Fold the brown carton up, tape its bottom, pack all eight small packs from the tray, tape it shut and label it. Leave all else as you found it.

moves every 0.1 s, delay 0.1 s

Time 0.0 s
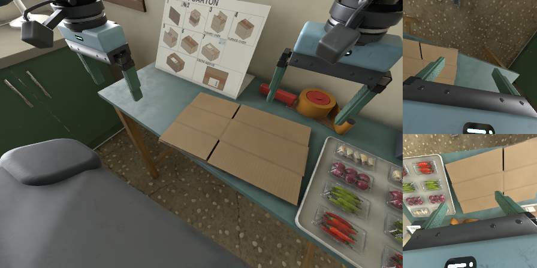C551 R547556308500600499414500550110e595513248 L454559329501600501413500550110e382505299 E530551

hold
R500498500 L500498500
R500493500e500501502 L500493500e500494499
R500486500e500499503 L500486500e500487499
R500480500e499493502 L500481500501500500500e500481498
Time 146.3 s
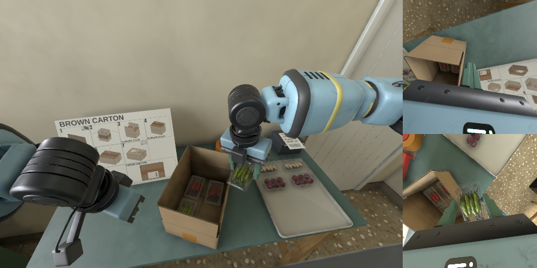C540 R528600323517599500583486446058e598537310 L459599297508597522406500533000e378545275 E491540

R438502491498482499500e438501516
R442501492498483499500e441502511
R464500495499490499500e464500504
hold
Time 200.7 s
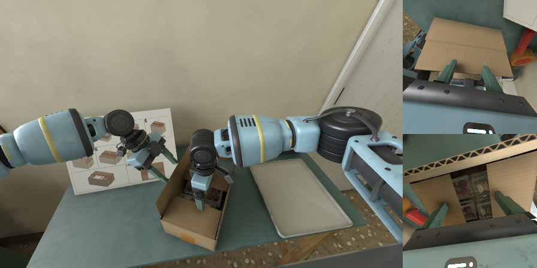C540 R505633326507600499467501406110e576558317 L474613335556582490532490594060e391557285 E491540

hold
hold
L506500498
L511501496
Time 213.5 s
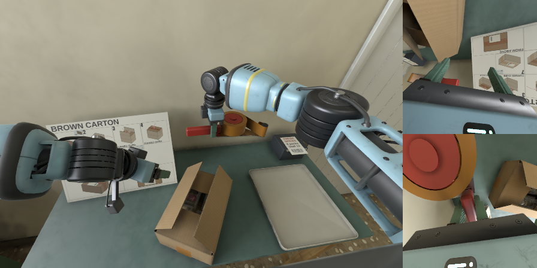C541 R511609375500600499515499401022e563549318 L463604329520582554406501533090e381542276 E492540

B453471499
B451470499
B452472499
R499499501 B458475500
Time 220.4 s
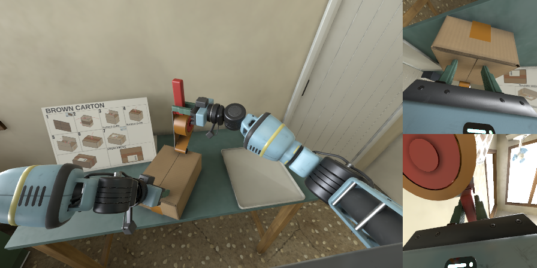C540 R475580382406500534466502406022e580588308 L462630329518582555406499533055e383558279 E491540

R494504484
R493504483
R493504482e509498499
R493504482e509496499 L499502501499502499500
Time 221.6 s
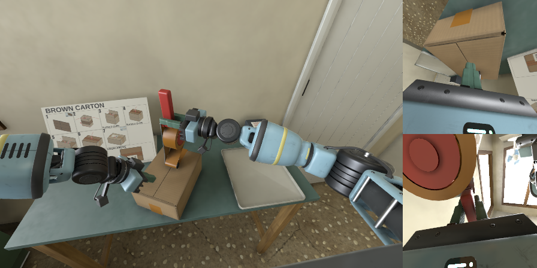C540 R468580362406500533467502406022e589580308 L457624336543582538433500575000e379541275 E491540

R496503491 L493499513501515501500e498511499
R496504491 L494501511501515501500e494525497
R496503491501500499500e501495502 L493502510500516500500e495527498
R496503488e501496502 L492502512500518500500
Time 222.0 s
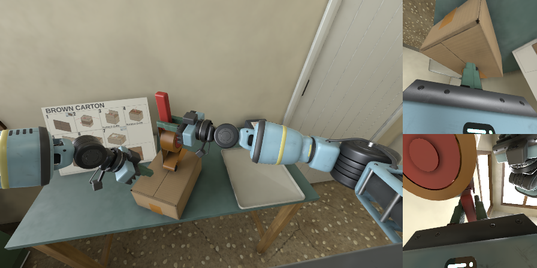C540 R467580358406500533467503406022e590575310 L454624341550582527453500588000e379544276 E491540

R495503485e501490503 L492504512500518500500
R494503485e499487504 L495509508501512500500
R494503485502499499500e498487504 L498515503501506500500
R495503485 L500518500
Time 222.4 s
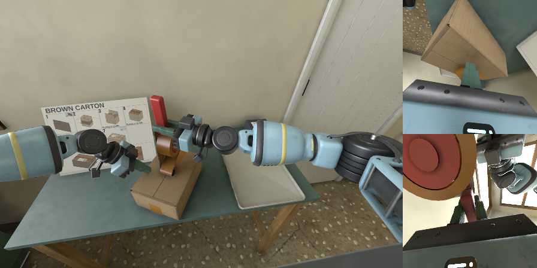C540 R465580353406500534466504406022e590570311 L451626345555582516472500596000e380553277 E491540

R494503483 L500515501
R492503480501500499500 L500508501
R491503478502500499500 L500508501
R491503478502500499500
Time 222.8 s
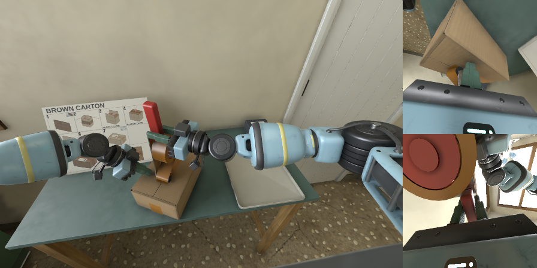C540 R462580344406500533467506406022e589564314 L451630345556582516474500596000e381557278 E491540

R491503478
R491503478502500499500
R491503478
R491503477502499499500
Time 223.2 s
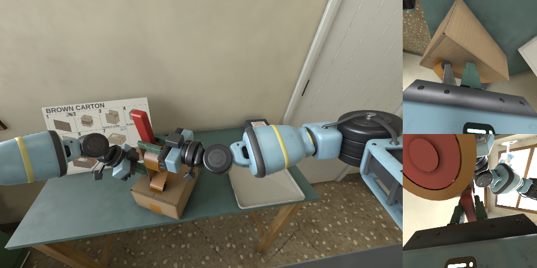C540 R459580334406500534466509406022e585559315 L451630345556581515473500596000e381557278 E491540

R490503475503499499500
R487503468507500497500
R484504459512500495500
R481508450519500493500
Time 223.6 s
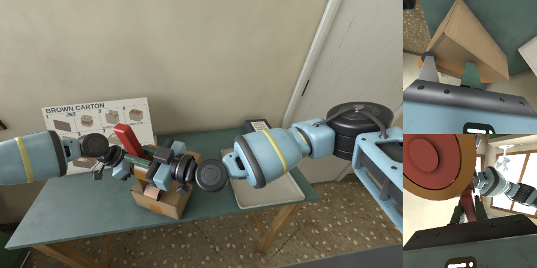C540 R455579323406500534467516407022e579556317 L451630345556581515473500596000e381557278 E491540

R480508450524500492500
R483515456525499491500
R485520463525499492500
R487522466524500492500
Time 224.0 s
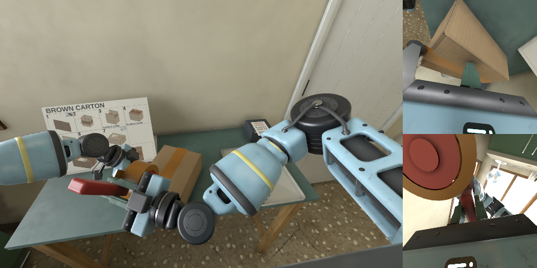C540 R447585302406501533471548417022e561553319 L451630345556581515474500596000e381557278 E491540

R488523467524500491500
R488523469523500491500
R489523474522500492500e468518490
R493523483519500494500e484525492
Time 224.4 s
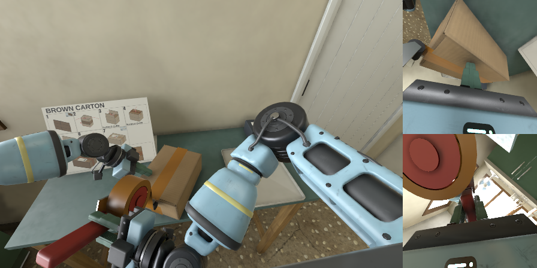C540 R441596286406500533480580444022e542556316 L451630345556581515474500596000e381557278 E491540

R497523491515500495500e494525494
R498523494514500495500e498524494
R497520495513500495500e498521495
R499511498e499511497
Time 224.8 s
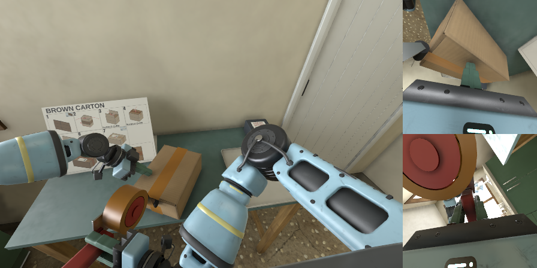C540 R440606281406499533487592464022e537567313 L451630345556581516473500596000e381557278 E491540

R500503502503500498500
hold
hold
R501502506e505503501
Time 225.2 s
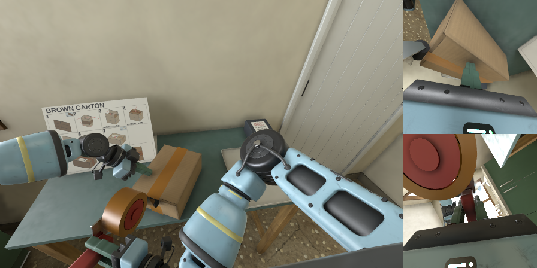C540 R439608280406500533489594467022e537570312 L451630345556581516473500596000e381557278 E491540

R502505508e509509501
R502511508e510515499
R502516506e507517497
R501518506e508519495
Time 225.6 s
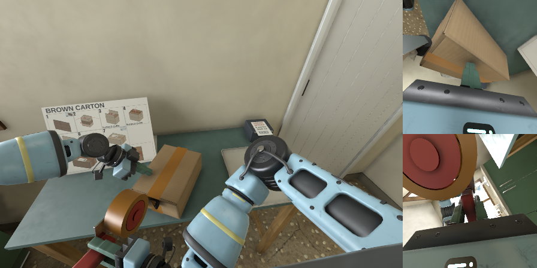C540 R439611280405500532488593466022e540575312 L451630346556581516473499596000e381557278 E491540

R502516507501501500500e511519495
R505499516494501502500e518507502
R508482525486501505500e525493509
R510473530483501506500e528485511
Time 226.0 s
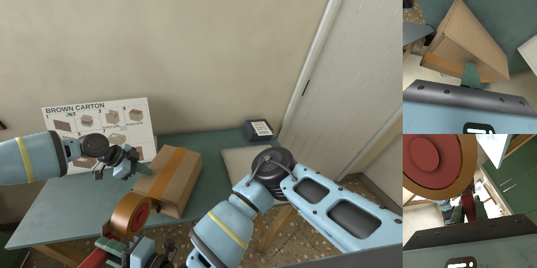C540 R441613283405500532485589457022e546582310 L451630346556581516473499596000e381557278 E491540

R510472531482501506500e528483510
R510471531482501506500e528484508
R509473528484501506500e525486506
R506483517491501504500e514491504
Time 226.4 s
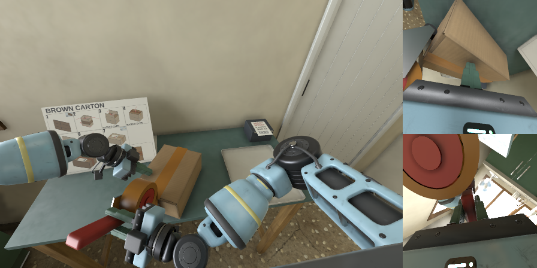C540 R445602295405501533477569432023e558577314 L451630346556581516473499596000e381557277 E491540

R502493507e504496502
Re500498501
hold
R500498501
R497500492
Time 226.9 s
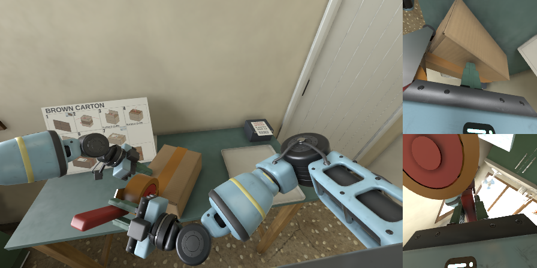C540 R445599297406500533475564428022e562575315 L451630345556581516473499596000e381557277 E491540

R494500484501500500500
R496490492495500502500
R502476509489500504500 L499506498
R509462525484499506500 L499498499
